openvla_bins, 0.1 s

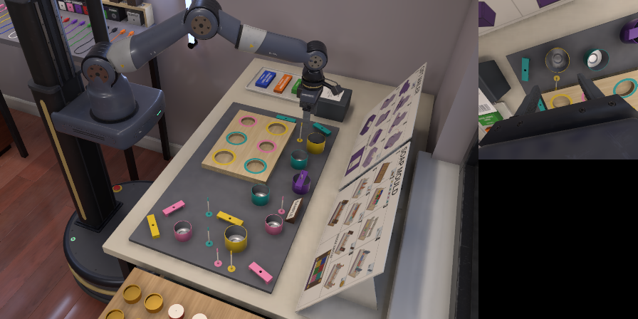R 230 -136 1409, 4 75 66, -38 62 -68, 76. Base. Camera 971, 0 -74 -67

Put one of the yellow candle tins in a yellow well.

134 137 132 128 129 127 176 128 128 128
